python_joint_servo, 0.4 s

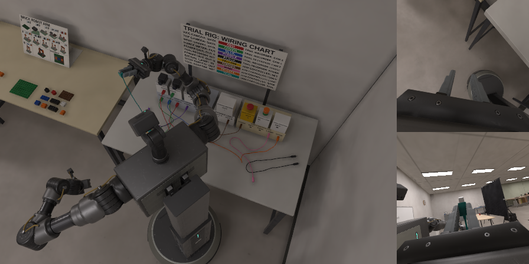R joints 53 30 -18 108 -37 37 87, 493 -109 721, -13 90 42, 99 15 0, 17. L joints 36 67 -56 131 -66 -36 111, 392 341 209, 34 -16 -93, -42 -91 0, 36. Torso joints 927. Base. Camera -461 199 1874, 38 -29 -88, -63 -78 -1
right.servo_j([0.920, 0.531, -0.320, 1.889, -0.637, 0.637, 1.515])
right.gripper.move(0.017)
left.servo_j([0.626, 1.168, -0.980, 2.284, -1.158, -0.621, 1.936])
left.gripper.move(0.036)
torso.move(0.927)
base.move(0.000, 0.000, 0.000)

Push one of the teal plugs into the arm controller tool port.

right.servo_j([0.920, 0.530, -0.320, 1.890, -0.637, 0.635, 1.515])
right.gripper.move(0.000)
